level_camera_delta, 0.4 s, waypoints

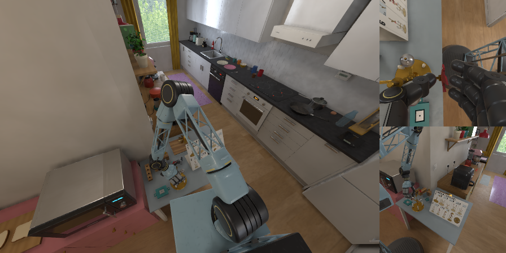R -80 978 380, 49 87 -4, 35 -24 -91, 24, tips 0 -24 176, 30 23 178, 0 23 178, -30 23 178. Base. Camera 1236, 0 73 68, 100 0 0

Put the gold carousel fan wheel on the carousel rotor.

R506442519501495499501t500499500i500500500m500500500r500499500 B500500500
